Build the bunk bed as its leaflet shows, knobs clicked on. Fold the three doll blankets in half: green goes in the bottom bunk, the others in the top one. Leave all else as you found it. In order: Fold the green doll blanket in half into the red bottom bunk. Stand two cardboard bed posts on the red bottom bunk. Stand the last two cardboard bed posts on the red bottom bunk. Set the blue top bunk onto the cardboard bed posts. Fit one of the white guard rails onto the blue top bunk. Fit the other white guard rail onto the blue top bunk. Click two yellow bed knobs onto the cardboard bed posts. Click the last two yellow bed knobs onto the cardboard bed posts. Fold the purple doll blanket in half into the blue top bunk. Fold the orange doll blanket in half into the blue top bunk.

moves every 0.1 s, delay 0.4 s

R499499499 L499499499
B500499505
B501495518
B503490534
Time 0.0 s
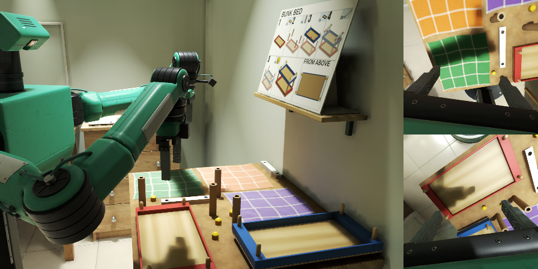C515 R477574445500600500512500599110e441559368 L481567535500600499487499401110e446552611

B504486547
R499500499 L499499499 B505484558
B505482564
B505482565
B505483561
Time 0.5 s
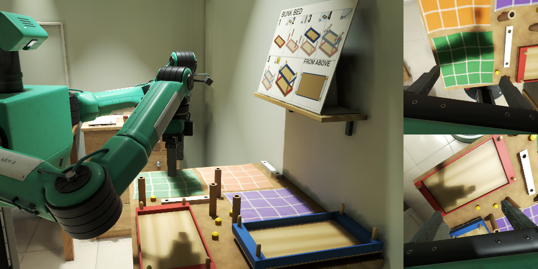C515 R481574453500600500503500600110e452559373 L476567544500600499497499400110e434552616

B504485552
B503489539
B502494523
hold
hold
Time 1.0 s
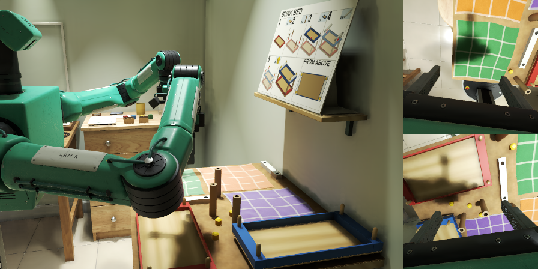C515 R486574475500600500480500598110e477559391 L461567562500600499520499402110e403552623

hold
hold
R499496499 L499496499
R499490499e500492501 L499490499e502491499
R499483499e500484500 L499483499e501483500
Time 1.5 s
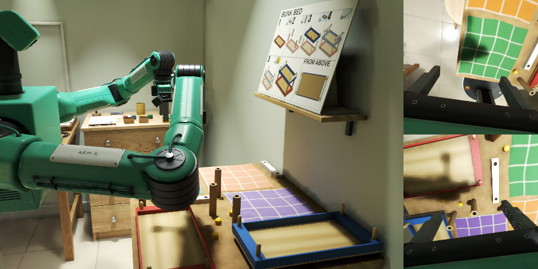C515 R486574480500600500476500597110e481559395 L458567565500600499524499403110e397552623

R499478499e500478500 L499477499e501478500
R499474499e500476501 L499473499e502477499
R499471499e500475502 L499471499e503476498
R499474499e500477502 L499474499e502477499
R499476499e500478501 L499476499e502478499
R499478499e500478501 L499477499e502479499
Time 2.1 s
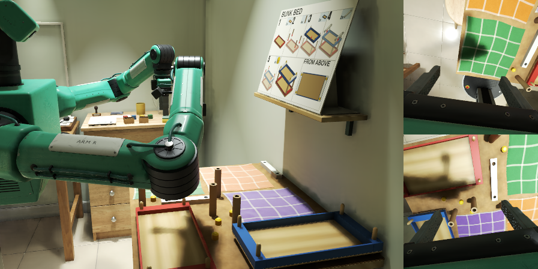C515 R486566479500600500476500597110e481549395 L458558565500600499524499403110e397543623

R499478499e500479501 L499478499e502478499
R499477499e500479501 L499477499e502478499
R499479499e500479500 L499478499e502479499
R499484499e500482499 L499484499e499481501
R499492499 L499492499
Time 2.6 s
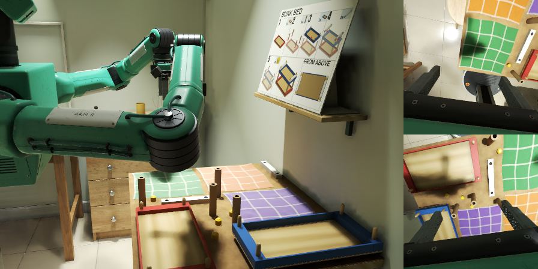C515 R486552479500600500476500597110e481536395 L458544565500600499524499403110e398530623

hold
hold
hold
hold
hold
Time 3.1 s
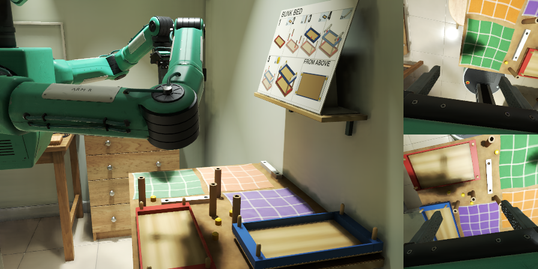C515 R486544479500600500476500597110e481529395 L458537565500600499524499403110e397522623

R498498501500503500500e500496500 L499499499500503500500
R497499504500507500497e501490502 L499499499500507500497
R495500508500511500500e501486503 L498501499500511500500e497493501
R495500510500515500497e500483504 L499502499500515500497e495487502
R494499512500517500500e500476503 L499500500500517499500e493483502
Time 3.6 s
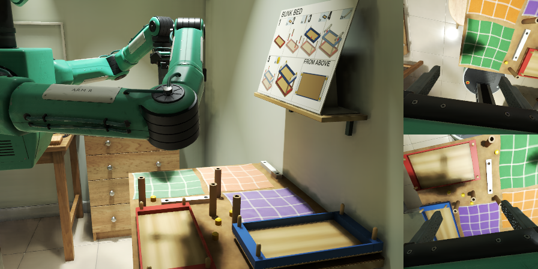C515 R486544480500600500476500597110e481528395 L458537565500600499523499403110e397522624

R493503512501518500500e499475503 L498504499500518500500e493486502
R493503512501518499500e499476504 L498504499500518500500e493486501
R493503512500517500495e499479507 L498505499500518500495e495491501
R494504512500517500500e499481508 L499506499500517500500e497498501
R494505512501517500497e498482507 L499507499500517500497
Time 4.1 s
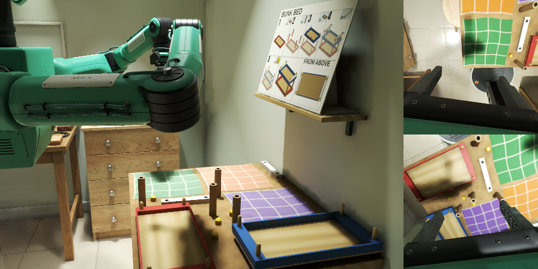C515 R484545485500600499503501600104e481517396 L458538565500600499497499400104e393516625

R494506512501516500500 L499508499500516500500
R494507511500516500497 L499508499500516500497
R494508511500515500500 L499509499500515500500
R494509510501515500500 L499510499500515500500
R494509510501515500500 L498511498500515499500
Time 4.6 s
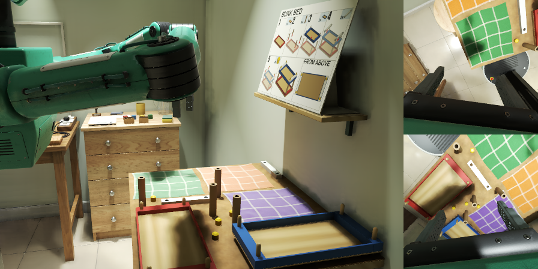C515 R481548492500600500536500593096e480507401 L457542565500600499464499407096e391515625

R494510509500514500495 L498512498501514499495
R494510510500513500500 L499512499501513500500
R495511510500513500497 L499513499500513500497
R495512509500513499500 L499514499500512500500
R495512509501512499500 L498514499500512500500
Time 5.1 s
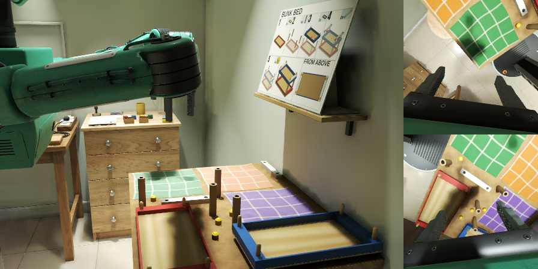C515 R478553499500600500562500579088e481508407 L457548565500600499438500422088e391518626

R495513508501511500500 L498514498500511500500
R495514507500511500495 L499514498500511500495
R495514508500510500500 L499516499500511500500
R495514508500509500497 L499516499500510500497
R495514508501509500500 L499516499500509500500e500505500
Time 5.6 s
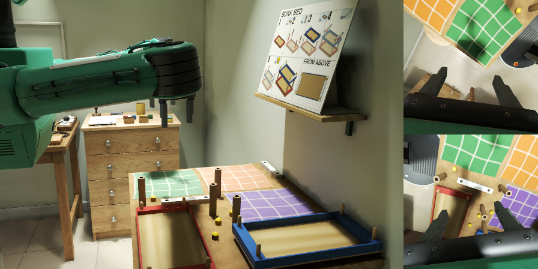C515 R475560505500600500579500561085e481511412 L457557566500600500421500439085e390522627

R495515508501509500500 L499517498500508500500e499503501
R495516507500508500500e500504506 L499517498500508499500e499506500
R495516506500507500495e500505510 L498518499500508500495
R496516507500507500500 L499518499500507500500
R496517507500507500497 L499518499500506500497
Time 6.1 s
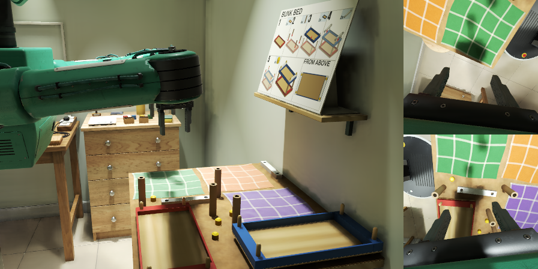C515 R473569510500600500589500545077e482515417 L457566566500600500411499455077e389525627

R496518506500506500500 L499519499500505500500
R496517505501505499497 L499519499501505500497
R495517505501504499500 L499519499501505499500
R495517505500504500500 L498519498500504499500
R496518505500503500500 L499519499500503500500
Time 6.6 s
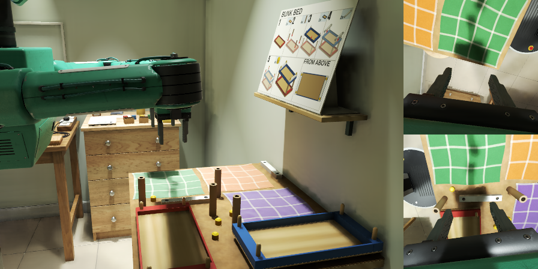C515 R471579514500600500595501532069e482519422 L457577566500600499405499468069e388529627

R497518505500502500495 L499520499500502500495
R497518505500502500500 L499520499500502500500
R496518505 L499519499
R496520504 L499520499
R497521504 L499522498
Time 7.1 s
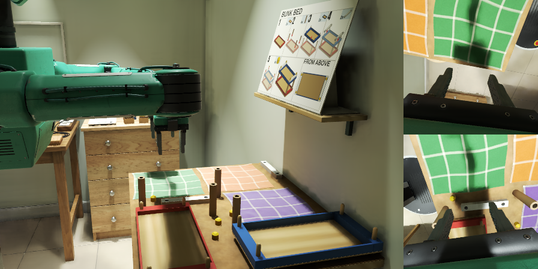C515 R469589518500600500597500525061e481524426 L457589566500600500403500475061e387534627

R497523504 L499524498
R497526503 L499526498
R497529503 L499528498
R497531503 L499530498500501499500e503509497
R497529502 L499529498
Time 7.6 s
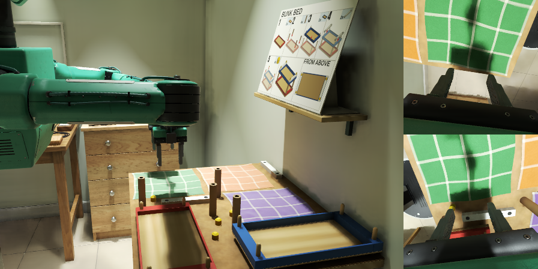C515 R468601521500600500597500524061e481531430 L457601565500600500403500476061e388539627

R497525501 L500525499
R498520500 L499519499
R499514501 L499513499
R498507500 L499506499
hold
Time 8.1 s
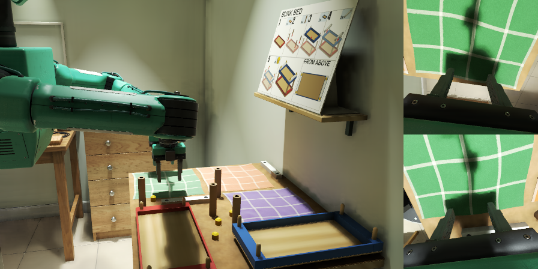C515 R466617523500600499597500524061e479541434 L457618565500600500403500477061e389545625

hold
hold
R500499499 L499499499
hold
L499499498
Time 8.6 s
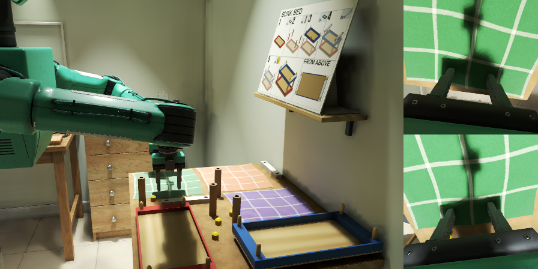C515 R466623524500600500597500524061e478543434 L457623565500600500403500477061e389546625

R499498498 L499498498
hold
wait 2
R500502500 L500503500
R499506500501501500500 L501506500
R499508499 L502507499500500501500
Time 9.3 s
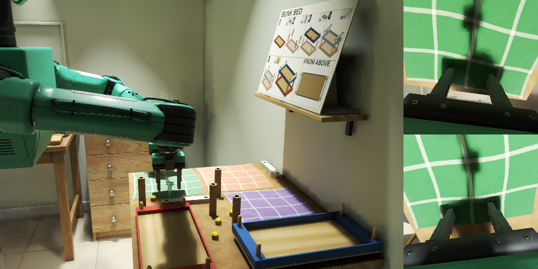C515 R466623523500600500597500524061e478543434 L457623565500600500403500477061e389546625

R499507498 L502507499
R499504499
hold
R499500499500500500497 L500502500
L500501500500500500497
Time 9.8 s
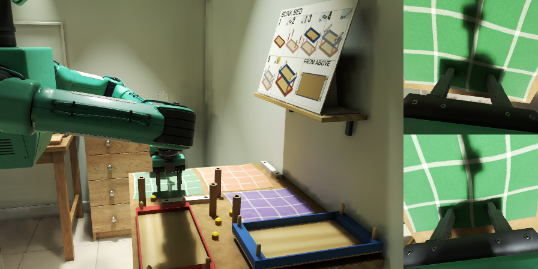C515 R466626523500600500597500523061e478545434 L458626565500600500403499477060e390548624

hold
hold
hold
hold
hold
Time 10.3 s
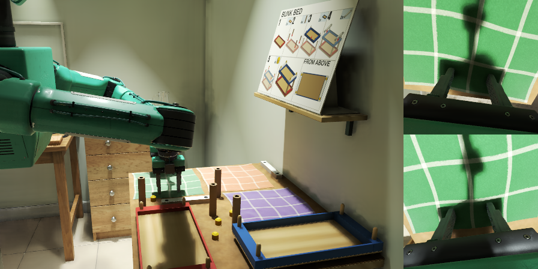C515 R466626523500600500597500523058e478545434 L458626565500600500403500477058e390548624

R499501499 L499502500
R499502499 L499502500500500501503
hold
L499501500501499500500
hold
L500502500500500501497
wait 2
L498501499
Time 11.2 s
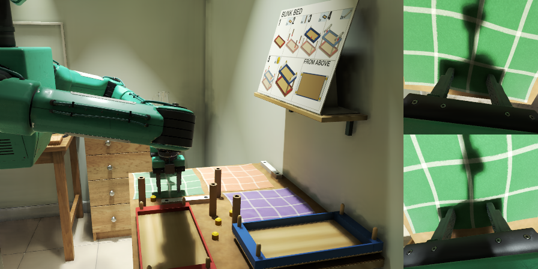C515 R466626523500600500597500523058e478545434 L458626565500600500403500477061e390548624

R499502499500500500496 L498501499500500500497
hold
L498502499
R499501499
R499501499500500500494 L498502500500500501494
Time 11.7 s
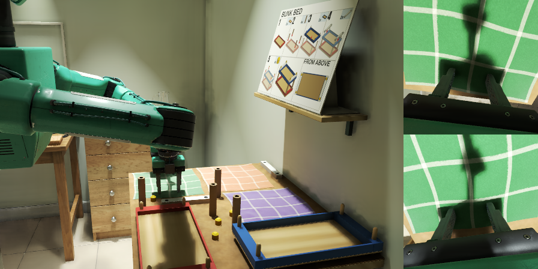C515 R466626523500600500597500523057e478545434 L458626565500600500403500477055e390548624

R499502499
hold
hold
R500502499500500500495 L498502499501500501495
hold
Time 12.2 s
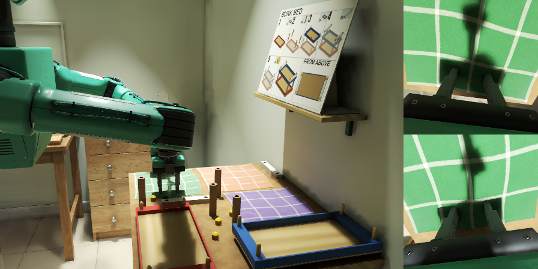C515 R466626523500600500597500523049e478545434 L458626565500600500403500477049e390548624

hold
hold
R499501499500500500494 L498502499500499500494
hold
R499502499 L498502500500500501500
hold
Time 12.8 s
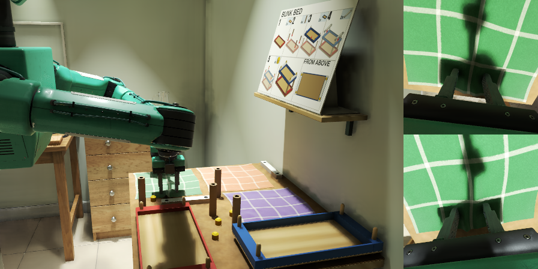C515 R466626523500600500597500523045e478545435 L458626565500600500403500477045e390548624

R500502499500500500494 L498501499500500500495
hold
L498502500
R499501499 L499502499500500501500
R499502499500500500495 L499502499500500501495
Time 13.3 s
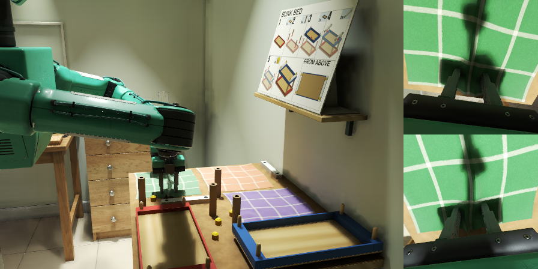C515 R466626523500600500597500523034e478545435 L458626565500600500403500477034e390548624

hold
hold
hold
R500502499500500501494 L498502500500500500494
hold
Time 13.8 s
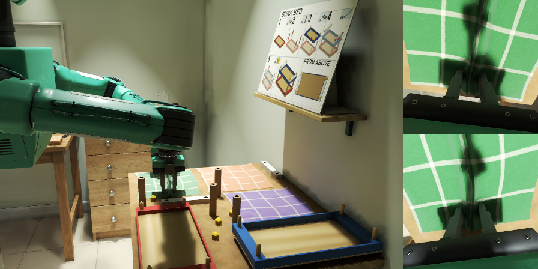C515 R466626523500600500597500523029e478545435 L458626565500600500403500477030e390548624

hold
hold
R499502499500500500496 L498502500500500501495
hold
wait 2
R499502499500500500493 L498502499501500500494
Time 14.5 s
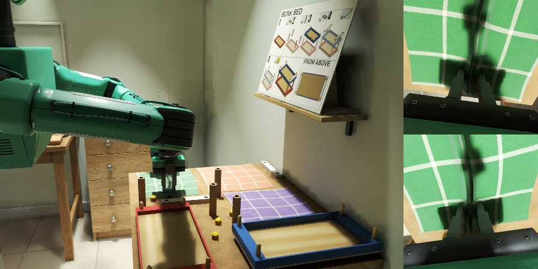C515 R466626524500600500597500523020e478545435 L458626565500600500403500477020e390548624

hold
hold
hold
R499502499500500500496 L498501500500500501496
hold
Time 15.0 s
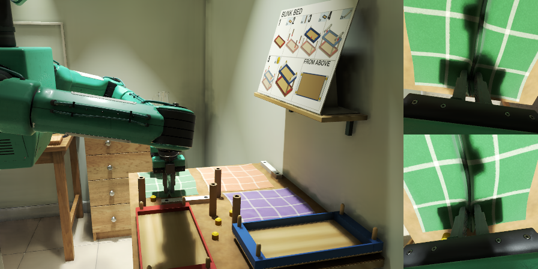C515 R466626524500600500597500523013e478545435 L458626565501600500403501477014e390548624

L499502500
hold
R499502499501500501497 L498502500500499500497
hold
R499502498500500500503
hold
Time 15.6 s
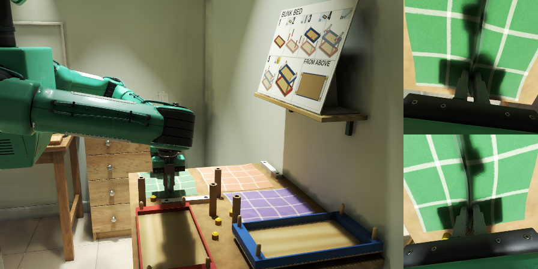C515 R466626524501600500597499523009e478545435 L458626565500600500403500477010e390548624

R499502498500500500495 L498502499500500501495
hold
hold
hold
hold
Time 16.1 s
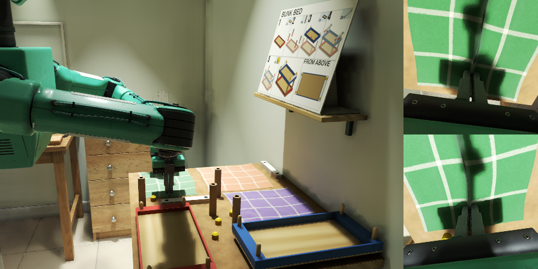C515 R466626524500600501597500523003e478545434 L458626565500600500403500477003e390548624

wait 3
R500497499 L498496500
R500491499 L498490500
R500482499 L499482499501500500500
R499475498499500500500 L499476498
R500472498 L499472499
R500470499 L499471499
R500469500 L499470499
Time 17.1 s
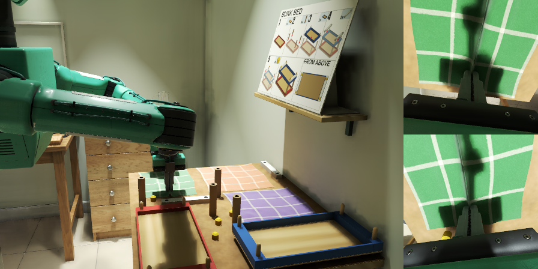C515 R466622524500600501597500523002e478543434 L458622565500600500403500477003e389546624

R500469499 L499469499
R501469498 L499469498
R501468497 L500468496
R501465495 L501466494e507486499
R502464492 L501465491
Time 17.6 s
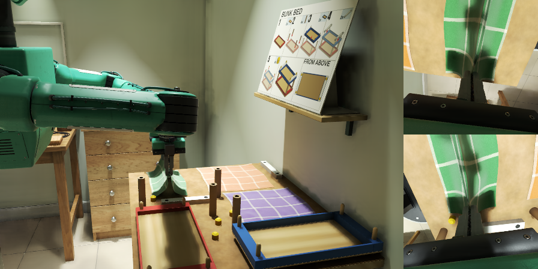C515 R466606524500600500597500523002e480534433 L458606565500600500403500477003e388541626

R502469489 L501468488
R503475488 L502475487
R503484486 L503484486
R504492485 L503492484
R505496481 L504495481
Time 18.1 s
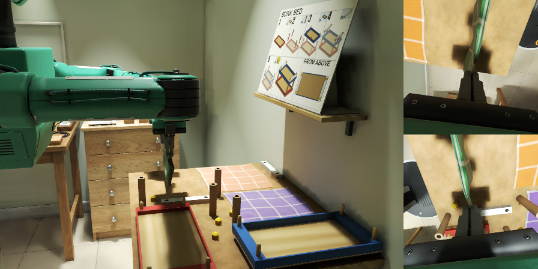C515 R468588521500600500597500523002e481524428 L458588561500600500403500477003e391534626

R505497477 L505496477
R506497473 L506497473
R507497471 L507498471
R508497469 L508498469e526498484
R509497467 L508498468
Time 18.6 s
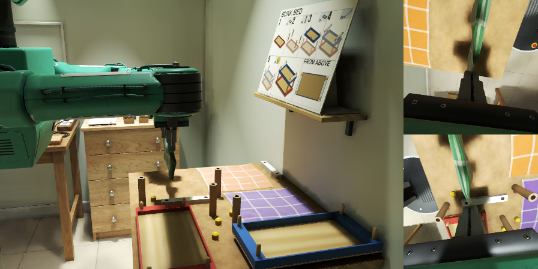C515 R470583511500600500597500523002e482521419 L461583552499600500403499477003e400533622

R509497466 L509497466500500499500
R509498465e496497467 L510497465
R509499465e494497467 L509498465
R509499465e493498467 L509499465
R509499466e492500467 L509499467
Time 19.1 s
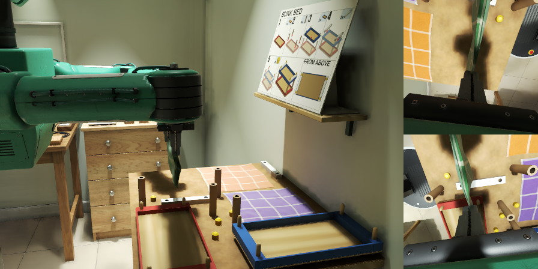C515 R476582495500600500597500523002e482521401 L466582535500600500403500477003e415533612

R509497468e492501471 L509498468
R508500469e491502472 L507501469
R508500470e490501473 L508500470
R507500471 L508501472
R508499472 L508500472
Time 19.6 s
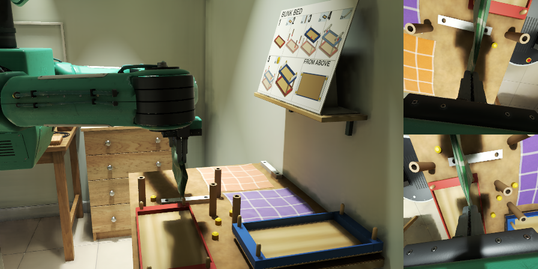C515 R482581476500600500597500523002e478520383 L472582516500600500403500477003e429533598

R507501472 L507502472
R507503471 L507503472
R508503471 L508503472e514499472
R508503472 L508503472
R507504472 L507504472
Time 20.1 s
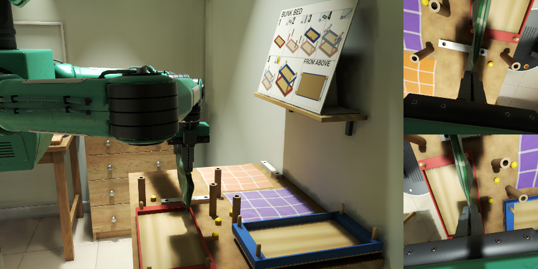C515 R487582460500600500597500523002e472521368 L477582500499600500403500477003e439535584

R507505472 L507505472
R508504472 L508504472
R508504472499500500500 L508504473
R506504475 L507504475500500499500
R505503478 L506504478
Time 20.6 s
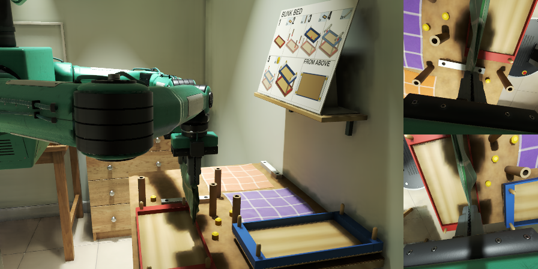C515 R492585443500600500597500523002e464522354 L482585484499600500403499477003e446535569

R504502483 L504504484
R503502488 L502502489
R501501495 L501501495
hold
L499499501
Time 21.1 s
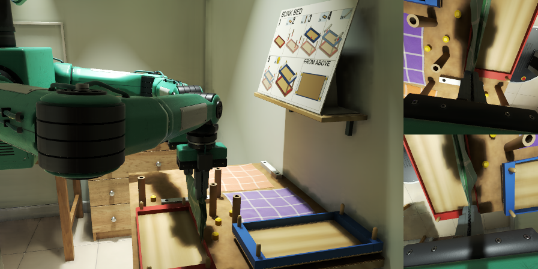C515 R496587430499600500597501523002e457524346 L486588471500600501403500477003e450537556

hold
hold
hold
L499499502
R498498502
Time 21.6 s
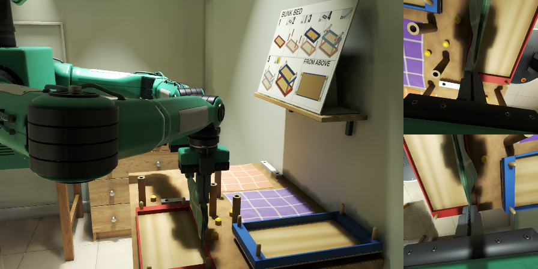C515 R497588429500600500597501523002e457524345 L487588469500600500403500477003e450537555

hold
hold
L498499501
hold
hold
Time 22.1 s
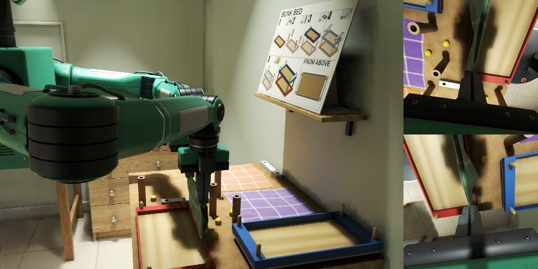C515 R497587429500600500597501523002e457524345 L487588469500600500403500477003e450537555

L499499501
hold
hold
hold
hold
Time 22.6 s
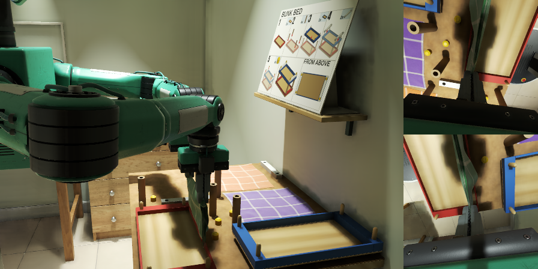C515 R497587429500600500597501523002e457524345 L487588470500600500403500477003e450537555

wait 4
R499502501 L499501501
R499505500500500499500 L498504501
R498508500 L497507501500500499500
R497510500501500499500 L497509501e500502500
R496511500501500498500e499502499 L496510501500500498500
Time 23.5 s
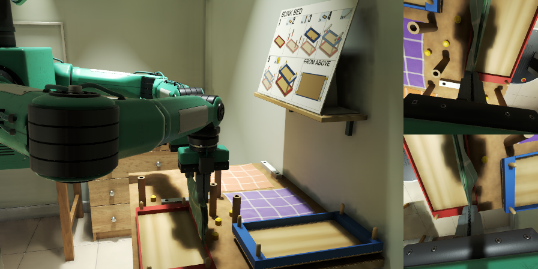C515 R497588429500600500597500523002e457524345 L487588470500600500403500477003e450537555

R496512499500500498500 L495511500
R495512499500500498500 L494512500500500498500
R495513499500500498500 L495512500500500497500
R494511499501500497500 L493511500501500497500
R492510499501500496500 L492511500501500497500
